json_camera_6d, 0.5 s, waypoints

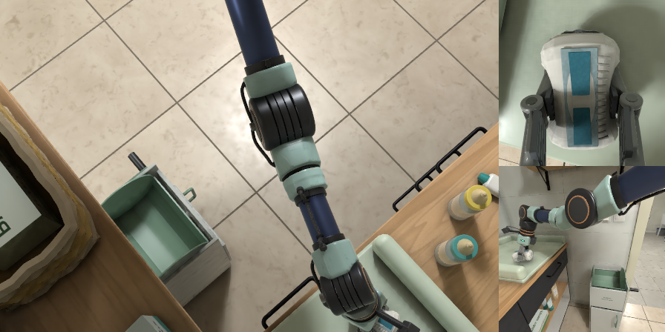R 244 297 1128, 37 43 82, -49 84 -22, 40. Base. Camera 2084, -2 -26 -96
{"arm": {"position": [0.244, 0.297, 1.128], "rotation": [0.788, 0.322, -0.524, -0.490, 0.844, -0.218], "gripper": 0.040}, "base": [0.000, 0.000, 0.000]}

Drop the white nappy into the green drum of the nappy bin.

{"arm": {"position": [0.192, 0.262, 1.081], "rotation": [0.788, 0.322, -0.525, -0.490, 0.844, -0.217], "gripper": 0.038}, "base": [0.000, 0.000, 0.000]}
